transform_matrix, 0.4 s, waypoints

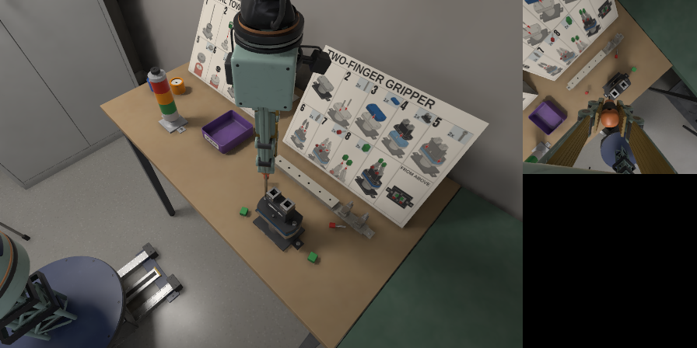R 689 -456 246, -1 -1 -100, -78 -62 1, 31. Base. Camera 428 -722 687, 40 44 -80, 73 -69 -1
matrix: 0.622 -0.783 -0.011 0.689 -0.783 -0.622 -0.007 -0.456 -0.001 0.013 -1.000 0.246; gripper: 0.031
base: 0.000 0.000 0.000

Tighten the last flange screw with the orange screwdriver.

matrix: 0.974 -0.227 -0.005 0.690 -0.227 -0.974 -0.013 -0.454 -0.002 0.014 -1.000 0.247; gripper: 0.000
